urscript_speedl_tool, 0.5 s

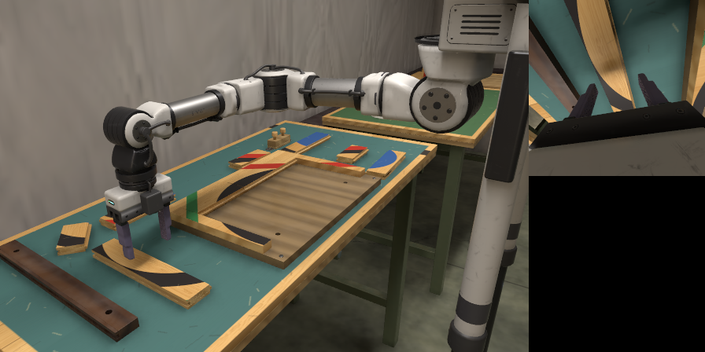R -232 422 699, 0 100 1, 65 -1 76, 72. Base. Camera 488, -1 39 92, 100 3 0

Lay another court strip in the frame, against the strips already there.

speedl(in_tool([-0.003, -0.012, 0.008, -0.01, 0.00, -0.08]), a=5)
rq_move(87)
set_base([0.000, 0.000, 0.000])
